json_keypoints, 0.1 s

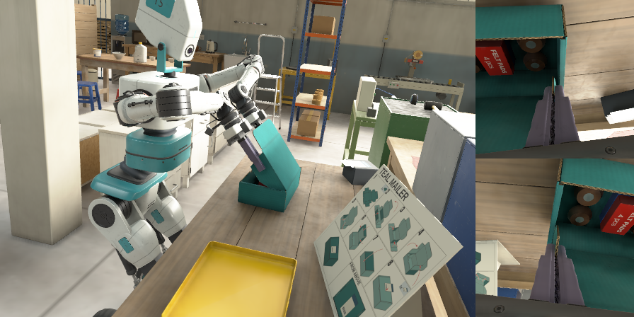R 476 -133 144, 65 -1 -76, 5 100 3, 2. L 478 97 141, 65 -1 -76, -3 100 -4, 2. Base. Camera 699 -1353 579, -23 92 -32, 96 27 9
{"right": {"points": [397.7, -131.6, 234.8, 475.5, -144.2, 143.6, 476.6, -121.9, 144.2]}, "left": {"points": [400.2, 98.2, 231.7, 478.2, 107.7, 140.3, 478.8, 85.7, 141.2]}, "base": [0.0, 0.0, 0.000]}

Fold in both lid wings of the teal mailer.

{"right": {"points": [386.7, -132.7, 218.6, 469.7, -143.5, 132.0, 470.6, -123.4, 132.8]}, "left": {"points": [389.6, 97.2, 216.8, 473.5, 106.9, 130.9, 474.1, 86.9, 131.6]}}
